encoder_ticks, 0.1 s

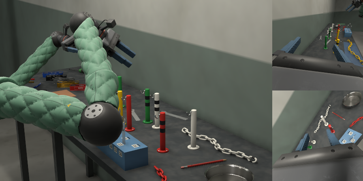R joints 9 86 23 142 -123 114 101, 510 -549 340, 53 -58 -62, -84 -46 -28, 59. L joints 50 18 -16 85 106 -78 115, 897 90 254, 3 -100 -7, -96 -1 -29, 110. Torso joints 514. Camera -684 -1595 698, 73 62 -29, 64 -76 -2
2156,3029,2306,3658,648,3344,3196,59,2621,2257,1870,3021,3252,1162,3353,110,514

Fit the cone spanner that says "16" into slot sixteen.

2139,3106,2268,3645,733,3352,3341,52,2621,2257,1870,3021,3252,1162,3353,110,514
